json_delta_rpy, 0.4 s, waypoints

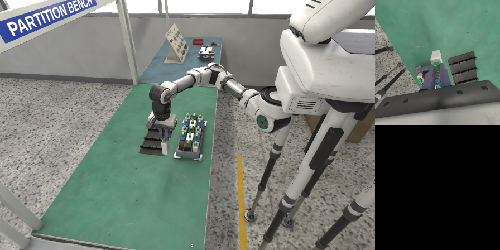R 681 47 214, 1 0 -100, 100 -10 1, 12. Base. Camera 459 695 852, 14 -75 -64, -99 -16 -2

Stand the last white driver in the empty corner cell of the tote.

{"arm": {"position": {"x": -42.4, "y": -94.3, "z": -11.3}, "rotation": {"roll": -0.3, "pitch": 0.6, "yaw": 5.5}, "grip": 0.00}}
